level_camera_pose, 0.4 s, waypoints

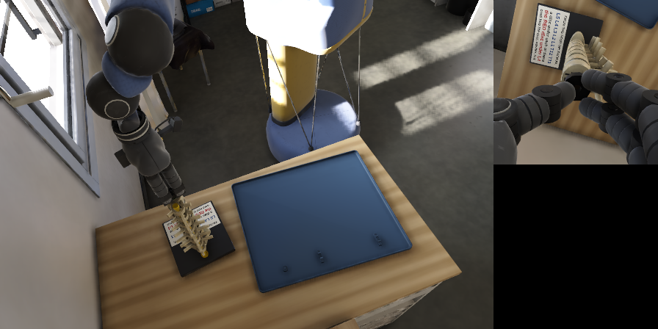R -243 591 380, 0 100 -1, 59 -1 -81, 4, tips 0 -12 176, 15 15 178, -15 14 178. Base. Camera 935, -9 81 58, 99 11 0
R439648345500600499559499419004t500500500i500500500m500500500 B500500500

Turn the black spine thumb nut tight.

R439648345500600500506500400012t500493501i500502500m500502500
